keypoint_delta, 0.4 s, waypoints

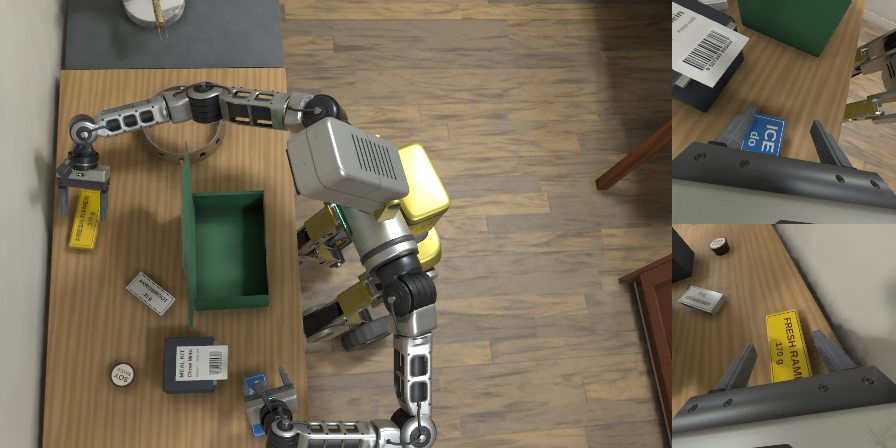R -422 1601 552, -5 66 -75, -100 0 7, 80. L 24 1604 168, -19 73 66, 96 0 27, 78. Base. Camera 1650, 11 94 32, 99 -12 0

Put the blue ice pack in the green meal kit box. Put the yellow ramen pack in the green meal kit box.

R501515493498501500498501502 L496511444500501500501503499 B500500500
